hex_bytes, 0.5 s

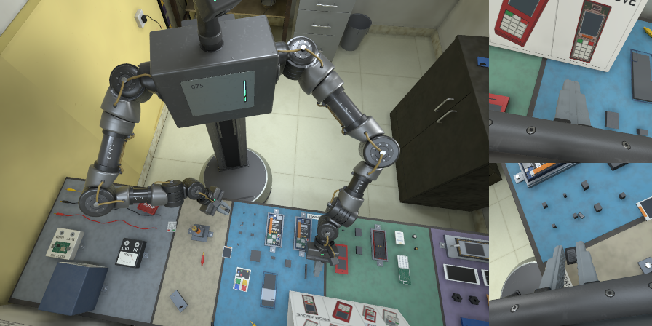R -105 1047 237, 57 79 -23, -38 0 -93, 16. L 250 1028 -9, -11 70 -71, -99 0 15, 0. Base. Camera 1113, -2 91 40, 100 3 0

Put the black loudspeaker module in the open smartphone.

C6D674BBC8F38076CBDCD800800800800800800FED800800800
